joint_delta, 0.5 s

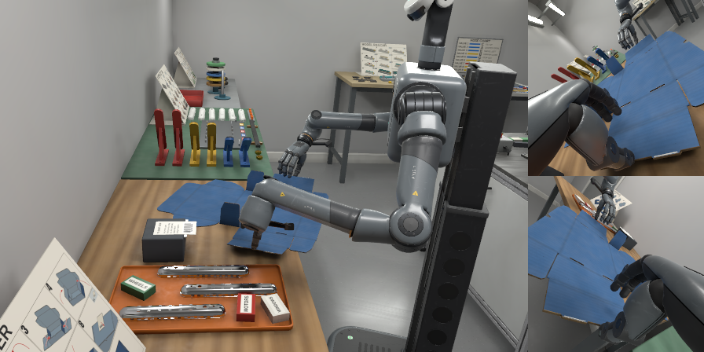R joints -7 51 -5 107 101 -61 -72, 458 -268 47, 15 30 -94, 30 89 34, 51, tips 16 12 124, 27 80 125, 6 80 125, -16 80 121. L joints -7 40 0 108 91 -70 -69, 462 254 50, 15 -31 -94, -30 89 -34, 54, tips 16 -9 124, 27 -80 125, 6 -80 125, -16 -81 121. Torso joints 704. Base. Camera 174 1364 693, 22 -90 -37, -97 -26 5

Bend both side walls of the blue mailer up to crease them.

R514553433612336551664484t505516498i500501500r500500500 L510535432602352527632483t506476497i500500500m500500500r500500500 B500500500
